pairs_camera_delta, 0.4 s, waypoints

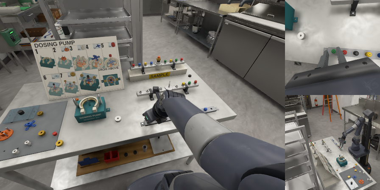R 36 106 601, -27 37 89, 83 -37 41, 28. Base. Camera 543, 0 -73 -69

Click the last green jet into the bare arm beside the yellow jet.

position x=-3 y=+15 z=+20
